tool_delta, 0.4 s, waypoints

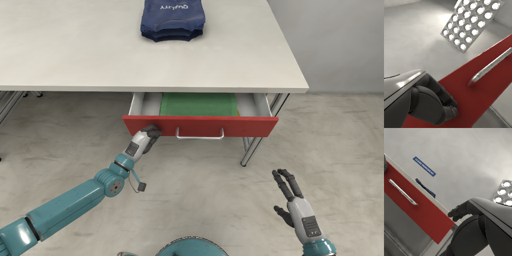R 246 539 142, -12 67 73, -11 -74 66, 96, tips 15 -12 123, 21 105 124, 4 106 125. L -124 562 354, 43 53 73, -27 85 -46, 0, tips 15 -41 124, 21 -51 126, 5 -47 123. Base. Head 0 56. Camera 1261, 0 83 56, 100 0 0

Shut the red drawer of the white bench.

R500500500t500500500i500500500m500500500 L483486524500500500500t501496499i499503499m500497501 B500500500 E500499
